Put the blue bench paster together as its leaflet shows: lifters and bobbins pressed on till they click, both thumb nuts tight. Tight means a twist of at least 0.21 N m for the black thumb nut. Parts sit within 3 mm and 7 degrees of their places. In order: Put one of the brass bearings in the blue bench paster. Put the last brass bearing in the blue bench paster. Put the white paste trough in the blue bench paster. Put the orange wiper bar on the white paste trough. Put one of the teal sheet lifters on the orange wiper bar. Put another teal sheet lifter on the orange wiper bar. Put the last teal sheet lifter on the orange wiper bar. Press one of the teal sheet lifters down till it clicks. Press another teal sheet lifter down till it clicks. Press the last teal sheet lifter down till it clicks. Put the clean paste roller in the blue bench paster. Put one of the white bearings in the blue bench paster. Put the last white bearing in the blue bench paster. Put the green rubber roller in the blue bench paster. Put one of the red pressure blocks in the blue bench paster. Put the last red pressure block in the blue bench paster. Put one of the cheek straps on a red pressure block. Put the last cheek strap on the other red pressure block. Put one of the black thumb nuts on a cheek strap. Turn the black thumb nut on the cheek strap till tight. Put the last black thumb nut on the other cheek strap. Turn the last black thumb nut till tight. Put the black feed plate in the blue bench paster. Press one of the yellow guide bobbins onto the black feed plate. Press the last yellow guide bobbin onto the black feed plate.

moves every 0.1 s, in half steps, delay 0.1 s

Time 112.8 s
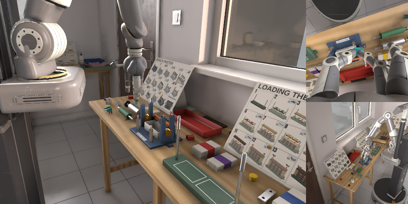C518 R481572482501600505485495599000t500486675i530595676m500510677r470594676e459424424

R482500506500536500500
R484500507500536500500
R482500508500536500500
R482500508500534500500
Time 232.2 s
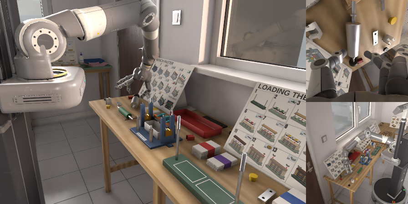C518 R474597576467593518406466501051t500457676i530619662m500532677r470622658e487485478

R500514500i500505496
R500528500t500499500i500503497
R500536500
R498536500i500505496
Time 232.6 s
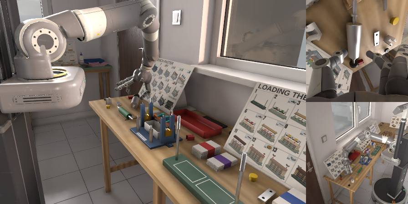C518 R474601576467593518406466501056t500459676i530619662m500538678r470625657e487487479

R500528500i500505496
R500520500t500505500i500507493m500495500
Rt500512500m500488500
Rt500512500
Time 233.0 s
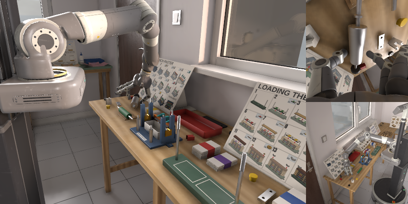C518 R474607576467593518406466501055t500460676i530621660m500538678r470625657e487492480

Rt500503499i500504497m500496499
Rt500509497i500502498m500486495r500497503
Rt500518494i500498501m500472489r500494505
Rt500524492i500492506m500466486r500491508
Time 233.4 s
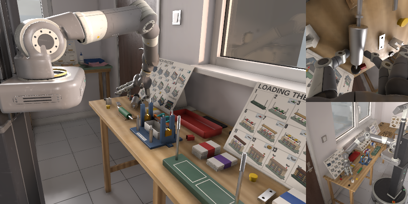C518 R474607576467593518406467501039t500467676i530622660m500529677r470624657e487492480

R500490500i500492506m500468487r500492506
R500480500t500524492i500492506m500467487r500492506
R500470500i500492505r500492506
R500468498i500492505r500492505
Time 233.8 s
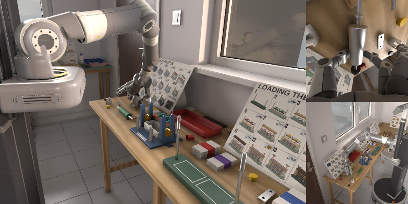C518 R473606576467593518406467501036t500468675i530614666m500527677r470614666e487490480

R500472498i500492505r500492505
R500480500i500492505r500495503
R500490500i500492505r500494503
Ri500493504
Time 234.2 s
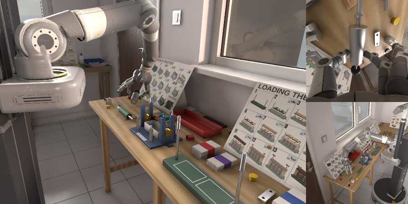C518 R474600576467593518406467501036t500469675i530603673m500527677r470605672e487486478

hold
Rr500495502
R500494500
R500478500i500499500r500495502
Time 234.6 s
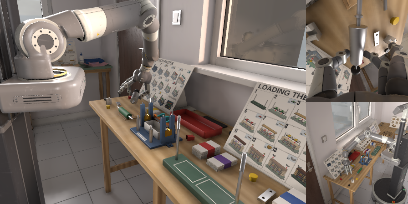C518 R474600576467593518406467501036t500469675i530598675m500527677r470600674e487487478

R500456500
R500430498498500500500
R500410498i500498501
R501398494500504500500
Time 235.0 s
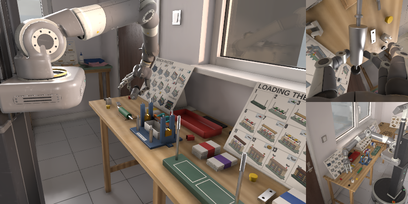C518 R474591576467593518406467501035t500469675i530596676m500527677r470595676e486481477

R505398485500510502500
R509414469500520502500
R512436456500528500500
R513456450498532500500
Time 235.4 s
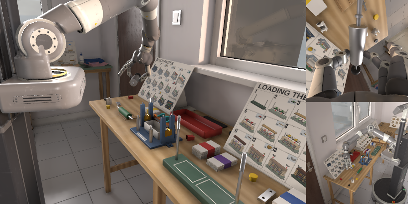C518 R475570573469593521406467509035t500469675i530595677m500527677r470595676e484466469

R514470448498534502500
R514482448500536502500
R516490448500534502500
R514494448500534502500
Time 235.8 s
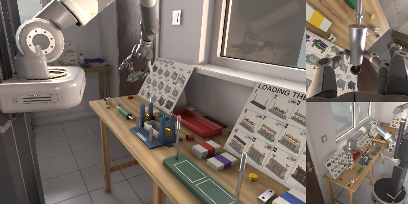C518 R478563562476593528412467534035t500469675i530595677m500527677r470595676e482452456

R514496448498534500500
R514496448498534500500
R514496448500534500500
R516498448500534500500
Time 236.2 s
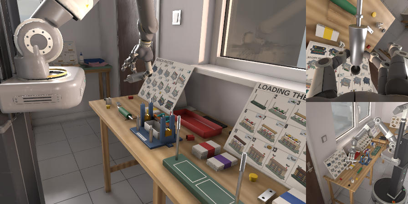C518 R481562550484593533425466557035t500469675i530595677m500527677r470595676e477442447

R514498448498536502500
R511498449498536502500
R513498450500534500500
R514498448500534500500
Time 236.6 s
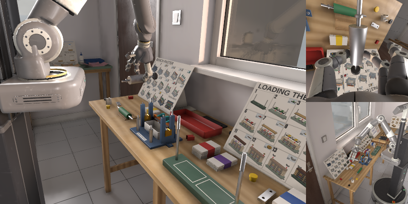C518 R485562539493593536444466575035t500469675i530595677m500527677r470595676e470434441

R514498448498534500500
R513498450498534500500
R513498450498536500500
R513498450500536500500
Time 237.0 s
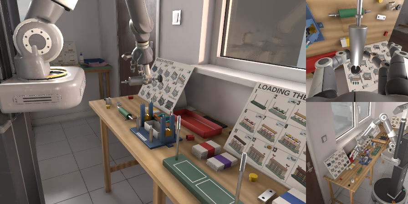C518 R488562526504593537469466589035t500469675i530595677m500527677r470595676e458426437

R511498449500534500500
R513498450498534500500
R513498450498536500500
R513500450498536500500
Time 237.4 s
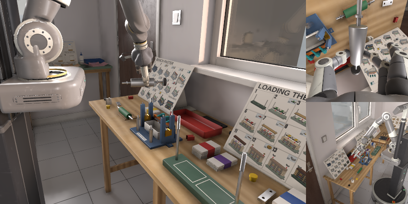C518 R491562516513593535492466594035t500469675i530595677m500527677r470595676e451423436

R513498450498534500500
R513498450500534500500
R515498450500534500500
R513498450498536500500
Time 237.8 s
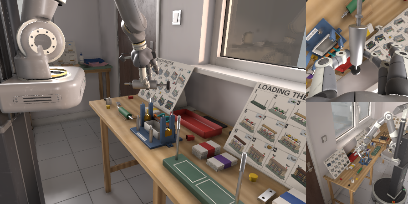C518 R495562503522593529521466592035t500469675i530595677m500527677r470595676e442419436

R513498452498536500500
R515498452498534500500
R516498448498534500500
R515498450500536498500
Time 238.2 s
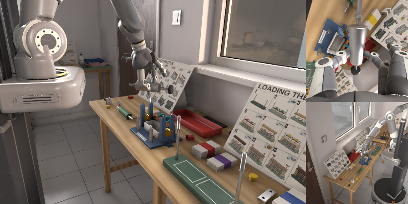C518 R498562494529593522542467584035t500469675i530595677m500527677r470595676e437418437

R513500452500536500500
R513502452498536500500
R515504450498536500500
R515508450498534500500
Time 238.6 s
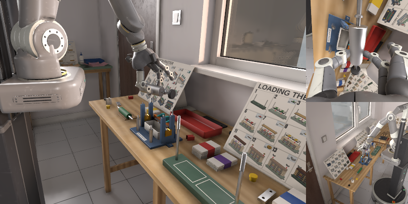C518 R501563482534593514564466569035t500469675i530595677m500527677r470595676e433418438

R515516452498534500500
R513534460498530500500
R509550469498522500500
R505560485
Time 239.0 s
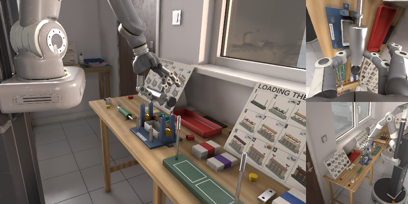C518 R504567472536593504580467551035t500469675i530595677m500527677r470595676e433419444

R501564494500502500500
R500562500
R500552502500500498500
R498536500
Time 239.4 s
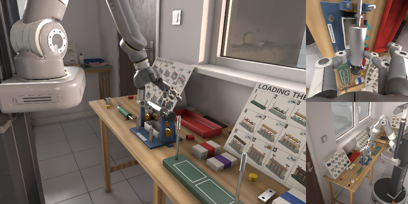C518 R505582470536593502582467547035t500469675i530595677m500527677r470595676e439428461

R498522498
R498510498
R500502500
hold
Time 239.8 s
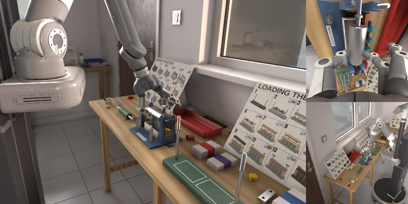C518 R505588470537593502582467547035t500469675i530595677m500527677r470595676e440433469

hold
hold
R500508500503500503500
R500518502505500503500
R500526500e524518514
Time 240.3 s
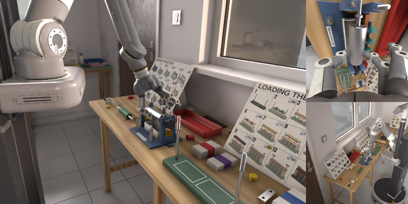C518 R505589470536593503582467546035t500469675i530595677m500527677r470595676e443434469

R500528502e518524522
R500524500e512522521
R498516498
R498512498
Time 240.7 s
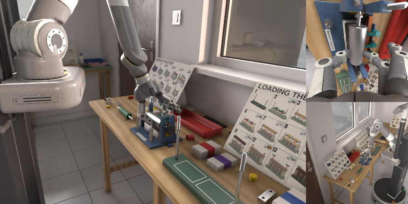C518 R505595470535593504582467546035t500469675i530595677m500527677r470595676e446438473

R498512500
hold
R500500500
hold
